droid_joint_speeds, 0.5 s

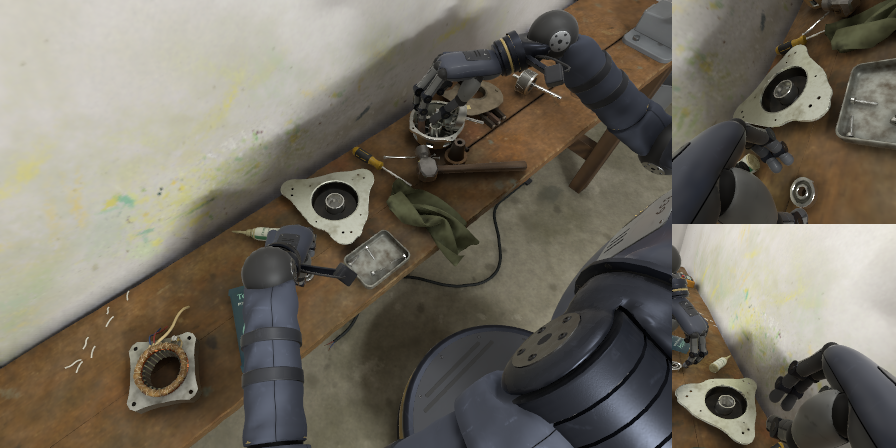R joints 15 29 -12 122 65 -65 -10, 480 -90 203, 15 48 -86, 63 62 46, 10, tips 15 34 125, 24 60 126, 7 59 126, -10 40 66, -22 39 60. L joints 16 51 -32 110 60 -55 -14, 472 220 39, 2 -2 -100, -68 73 -3, 44, tips 15 -17 124, 24 -76 126, 6 -76 125, -10 -40 66, -21 -39 59. Torso joints 628. Base. Camera 137 405 783, 41 -33 -85, -66 -75 -3

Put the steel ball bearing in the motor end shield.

[0.00, 0.00, 0.00, 0.00, 0.00, 0.00, 0.00, 0.89, 0.000, 0.000, 0.000, 0.000, 0.000, 0.000, 0.000, 0.000, 0.000, 0.000, 0.000, 0.000, 0.000, 0.000, 0.000, -0.04, -0.04, -0.03, -0.09, -0.03, 0.08, -0.07, 0.54, 0.000, 0.000, 0.000, 0.000, 0.000, 0.000, 0.000, 0.000, 0.000, 0.000, 0.000, 0.000, 0.000, 0.000, 0.000, 0.000, 0.000, 0.000, 0.000]
